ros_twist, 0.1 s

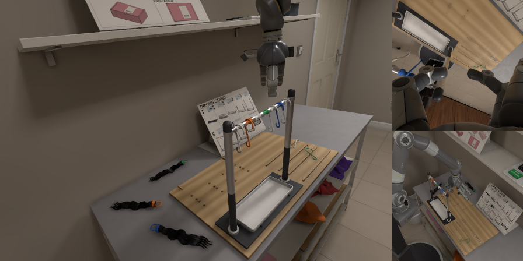R 454 -207 372, -2 -1 -100, 21 -98 0, 37, tips 0 -32 158, 30 122 159, 0 29 160, -30 119 162. Base. Camera 314 541 588, 49 -76 -42, -86 -49 -12

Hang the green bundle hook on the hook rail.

twist: {linear: {x: -0.057, y: -0.190, z: -0.191}, angular: {x: -0.02, y: -0.01, z: -1.09}}
gripper: {position: 0.037}
thumb: {thumb_x: 0.000, thumb_y: 0.000, thumb_z: 0.000}
index: {index_x: 0.000, index_y: 0.000, index_z: 0.000}
middle: {middle_x: 0.000, middle_y: 0.000, middle_z: 0.000}
ring: {ring_x: 0.000, ring_y: 0.000, ring_z: 0.000}
cmd_vel: {linear: {x: 0.000, y: 0.000}, angular: {z: 0.00}}
